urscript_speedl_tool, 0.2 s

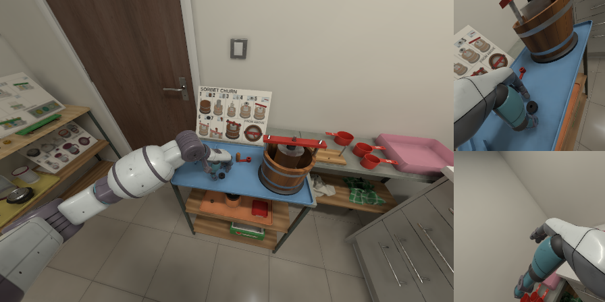R 670 116 125, -13 19 97, 94 -30 18, 119, tips 21 -14 152, 30 130 154, 6 130 155. L -25 558 447, -1 100 0, -76 0 -65, 30, tips 22 -23 153, 22 -93 155, 8 -54 93. Base. Head 10 43. Camera 588, 0 68 73, 100 0 0

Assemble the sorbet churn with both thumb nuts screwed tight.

speedl(in_tool([0.000, 0.000, 0.000, 0.00, 0.00, 0.00]), a=5) # right
rq_move(0) # right
set_thumb([0.000, 0.000, 0.000]) # right
set_index([0.000, 0.000, 0.000]) # right
set_middle([0.000, 0.000, 0.000]) # right
speedl(in_tool([0.000, 0.001, 0.021, 0.00, 0.00, 0.00]), a=5) # left
rq_move(190) # left
set_thumb([0.000, 0.000, 0.000]) # left
set_index([0.000, 0.000, 0.000]) # left
set_middle([0.000, 0.000, 0.000]) # left
set_base([0.000, 0.000, 0.00])
set_head([0.00, 0.00])
